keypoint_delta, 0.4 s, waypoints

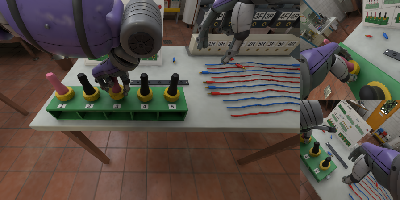R 151 136 268, 0 100 0, -37 0 93, 59, tips 15 10 124, 24 84 125, 6 84 125, -10 40 66. L -107 269 268, -1 100 0, 93 1 -36, 44, tips 15 -16 124, 24 -75 125, 6 -76 125, -10 -43 55. Base. Head 0 50. Camera 1171, 0 77 64, 100 0 0

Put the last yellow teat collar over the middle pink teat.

R500500500501499495497499504t500500500m500500500r499501500 L500506500488499506515500494t501478496i499511498m500511497r500500500 B500500500
